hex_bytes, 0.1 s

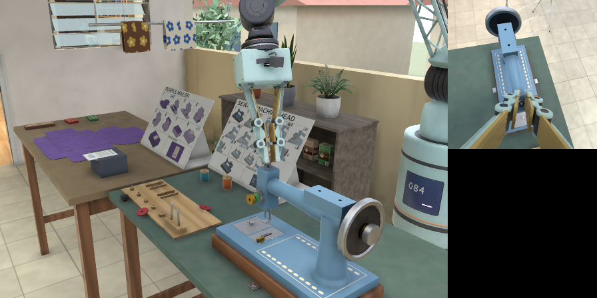R 107 325 926, 8 94 -33, -97 0 -25, 13. Base. Camera 610, 0 32 95, 100 1 0

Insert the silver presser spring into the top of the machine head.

7FF7FF807800800800F32800800800
